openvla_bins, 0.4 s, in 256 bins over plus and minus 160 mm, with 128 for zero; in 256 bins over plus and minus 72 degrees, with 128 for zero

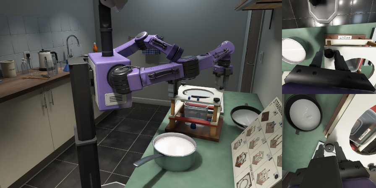R 457 -41 1201, 2 95 33, -96 11 -26, 38. L 170 -2 1102, 2 94 33, 56 -28 78, 38. Base. Camera 578, -2 -95 -32

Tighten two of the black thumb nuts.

128 128 128 127 57 103 101 128 128 129 126 57 103 103 128 128 128
